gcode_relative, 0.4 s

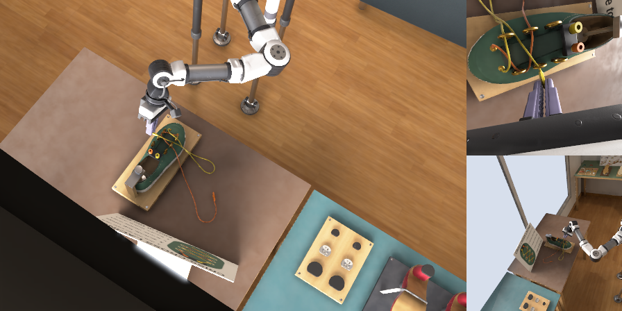R 799 56 106, 44 5 -89, 90 -6 44, 5. Base. Camera 1322 504 1699, -34 -10 -93, -48 87 8

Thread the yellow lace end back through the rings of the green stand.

G91 G1 X-4.1 Y-57.2 Z64.6 A5.1 B-5.3 C-9.4 S0.3
